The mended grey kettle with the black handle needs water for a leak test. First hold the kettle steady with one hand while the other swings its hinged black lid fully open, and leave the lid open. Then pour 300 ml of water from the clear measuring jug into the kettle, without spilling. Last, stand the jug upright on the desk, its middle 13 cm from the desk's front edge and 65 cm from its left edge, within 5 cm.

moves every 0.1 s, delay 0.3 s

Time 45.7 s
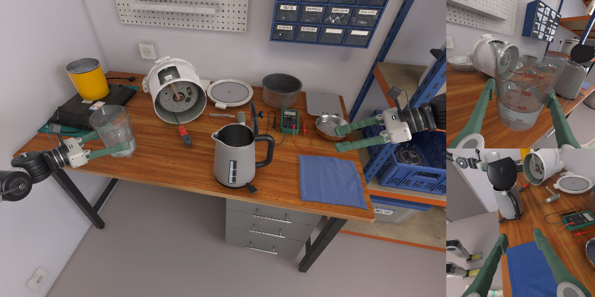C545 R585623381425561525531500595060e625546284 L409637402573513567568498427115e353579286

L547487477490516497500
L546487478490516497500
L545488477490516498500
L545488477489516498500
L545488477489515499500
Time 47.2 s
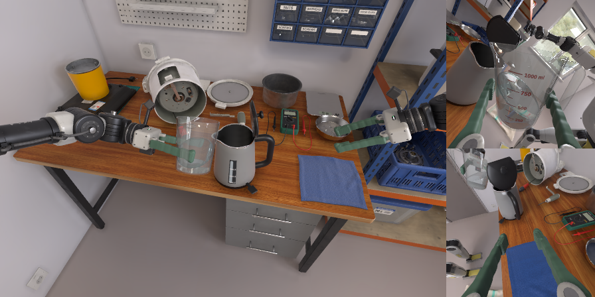C545 R585623381425561525531500595060e624546284 L481620365597517480493445417115e376567314

L508497495497502501500
hold
L500499500500500500500
hold
L500499500
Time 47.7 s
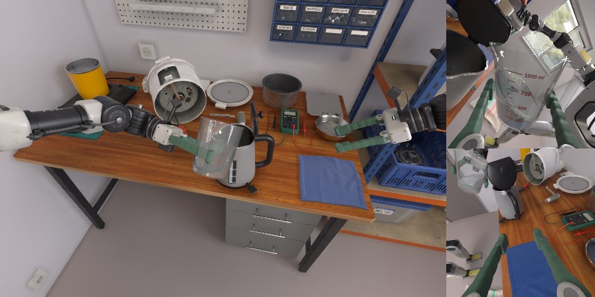C545 R585623381425561525531500595060e624546284 L495616358591517463483434427115e387565320

hold
L501498499499500500500
L503497499498500501500
L506496500495499502500
L508494501492499503500
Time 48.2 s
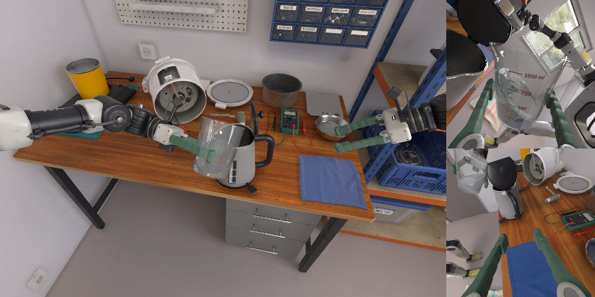C545 R585623381425561525531500595060e624546284 L495616358591517463483433427115e387565320

L507493501490499504500
L504492502489499504500
L502493502490500504500
L501494501492500503500
L500495501494500503500
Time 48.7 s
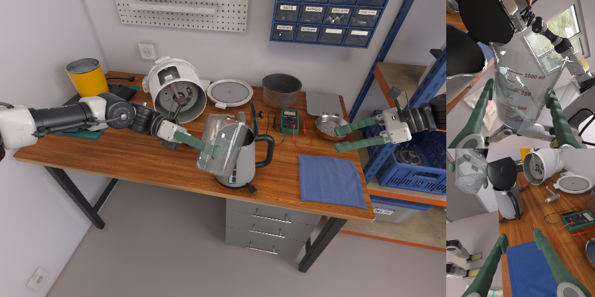C545 R585623381425561525531500595060e624546284 L498614359591517462487425435115e389565321

L500495500494500502500
L500495500494500502500
L501496500494500502500
L501496501495500502500
L501496501495500502500
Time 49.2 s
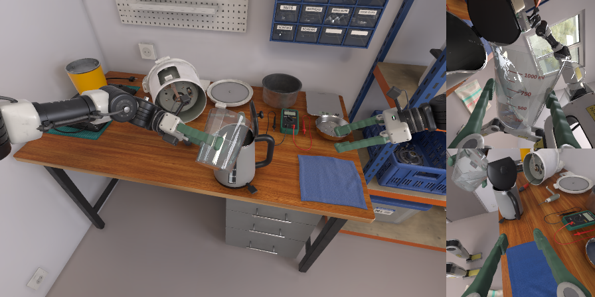C545 R585623381425561525531500595060e624546284 L498612359590517460492416447115e392563323

L500495501495500502500
L500495501494500502500
L500496501494500502500
L501496502495500502500
L501496502495500502500
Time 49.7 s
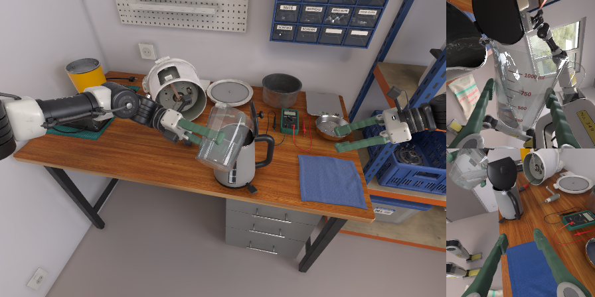C545 R585623381425561525531500595060e624546284 L499610360589516458495411455115e394563323

L501496501495500502500
L500496501495500502500
L500495502495500502500
L501495502494500502500
L501496501495500502500
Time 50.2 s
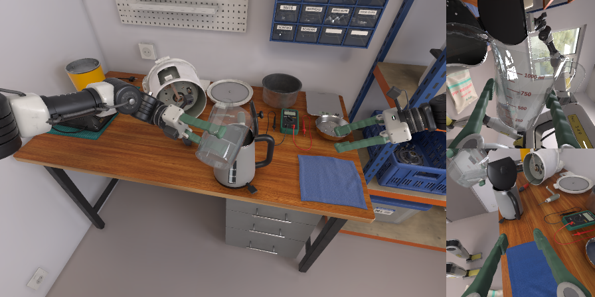C545 R585623381425561525531500595060e624546284 L499608361589515456499406466115e396562324

L501496501497500502500
L500497501498500501500
hold
hold
hold
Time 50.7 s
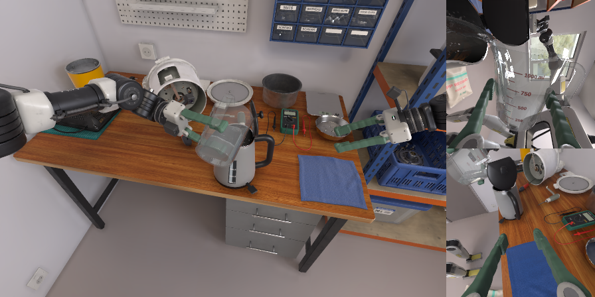C545 R585623381425561525531500595060e624546284 L499606362588515455503403474115e398561325

hold
hold
hold
hold
hold
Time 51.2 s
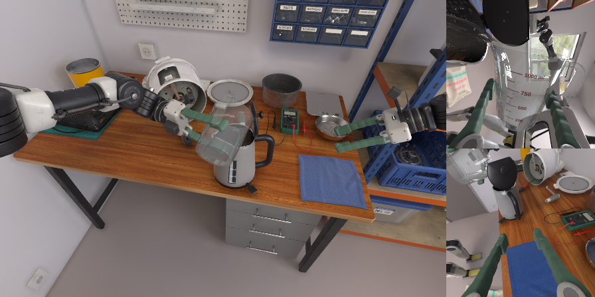C545 R585623381425561525531500595060e624546284 L499606362588514455503403475115e398561326

hold
hold
hold
hold
hold
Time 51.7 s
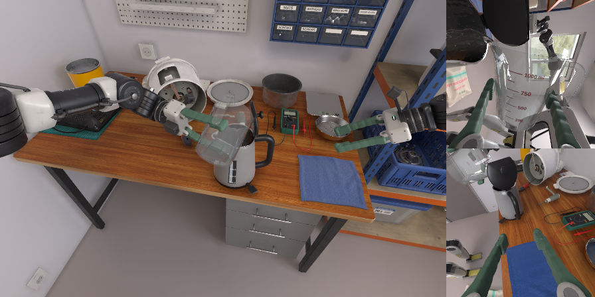C545 R585623381425561525531500595060e624546284 L499606362588514455503403475115e398561326

L500501499502500499500
L499504498506500498500
L498507496510500496500
L498509496514500494500
L498510495516500493500
